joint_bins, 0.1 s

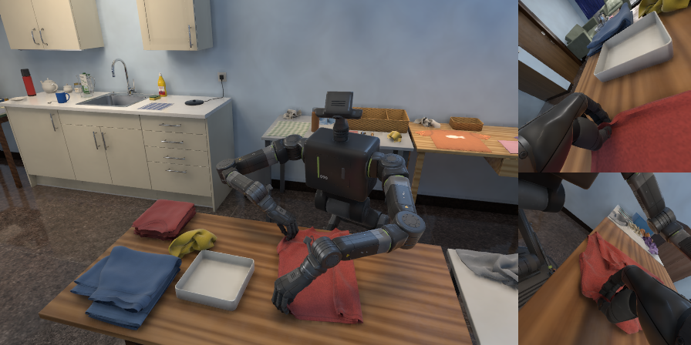R joints 76 45 -73 115 105 -64 -47, 373 -61 25, -3 11 -99, -30 95 11, 1, tips 16 42 122, 20 59 125, 4 59 124, -12 55 121, -27 57 109. L joints 84 29 -73 66 80 -52 -9, 684 120 20, 5 -5 -100, -74 66 -7, 0, tips 15 -42 122, 21 -56 125, 4 -57 124, -13 -52 122, -28 -55 109. Torso joints 181. Base. Camera 1368 534 843, -73 -54 -42, -59 81 -2

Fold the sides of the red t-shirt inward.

135 123 126 130 125 122 138 0 128 128 128 128 128 128 128 128 128 128 128 128 128 127 128 127 131 130 132 128 130 128 0 128 128 128 128 128 128 128 128 128 128 128 128 128 129 128 128 128 128 128
